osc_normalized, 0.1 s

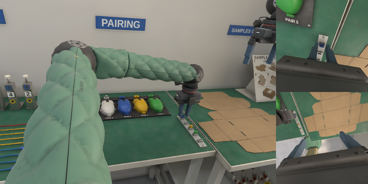R 644 -439 332, 0 0 -100, 0 -100 0, 110. L 744 -223 35, 0 0 -100, -3 -100 0, 25. Base. Camera 123 217 494, 85 -27 -45, -26 -96 8

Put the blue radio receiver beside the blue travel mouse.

[0.000, 0.000, 0.000, 0.000, 0.000, 0.000, -1.00, 0.000, 0.000, 0.000, 0.000, 0.000, 0.000, 0.55, 0.000, 0.000, 0.000]
